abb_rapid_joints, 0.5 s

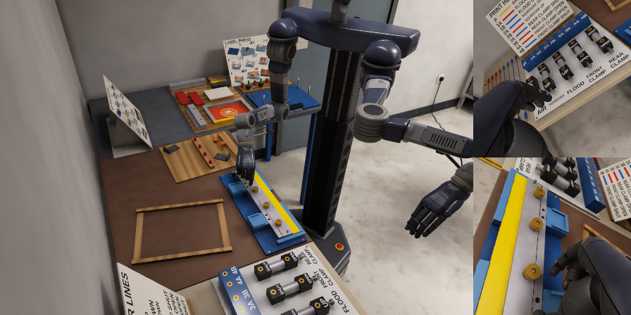R joints -3 3 -6 101 22 -74 -37, 427 -76 87, 0 0 -100, 70 71 0, 32, tips 15 14 124, 16 77 125, 6 43 74, -10 40 66, -21 39 59. L joints 26 87 90 72 -54 -107 -115, 401 560 274, 0 0 -100, -92 38 0, 96, tips 15 12 123, 21 -106 124, 4 -106 125, -13 -107 122, -28 -104 102. Torso joints 734. Base. Camera 1257 632 1014, -58 -55 -60, -68 73 -1
T_ROB_R: MoveAbsJ [-2.8,2.5,-6.0,101.4,22.3,-73.8,-37.1], vmax, fine, tool0;
T_ROB_R: g_MoveTo 31.6;
T_ROB_R: Set_thumb [15.3,13.7,124.1];
T_ROB_R: Set_index [15.7,77.2,125.0];
T_ROB_R: Set_middle [6.2,43.5,73.5];
T_ROB_R: Set_ring [-10.1,40.1,65.7];
T_ROB_R: Set_little [-21.3,38.9,59.2];
T_ROB_L: MoveAbsJ [25.7,86.7,90.1,71.7,-54.0,-106.6,-115.4], vmax, fine, tool0;
T_ROB_L: g_MoveTo 96.0;
T_ROB_L: Set_thumb [15.1,12.0,123.1];
T_ROB_L: Set_index [21.1,-105.7,124.2];
T_ROB_L: Set_middle [4.0,-106.2,125.3];
T_ROB_L: Set_ring [-12.5,-106.9,121.5];
T_ROB_L: Set_little [-28.1,-104.4,102.2];
Set_torso [734.0];
Set_base [0.0,0.0,0.0];

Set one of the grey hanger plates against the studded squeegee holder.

T_ROB_R: MoveAbsJ [4.8,13.6,-2.7,90.3,37.9,-96.6,-75.6], vmax, fine, tool0;
T_ROB_R: g_MoveTo 36.8;
T_ROB_R: Set_thumb [14.8,11.1,124.0];
T_ROB_R: Set_index [14.8,82.2,124.9];
T_ROB_R: Set_ring [-10.2,40.0,66.0];
T_ROB_R: Set_little [-21.4,39.0,59.8];
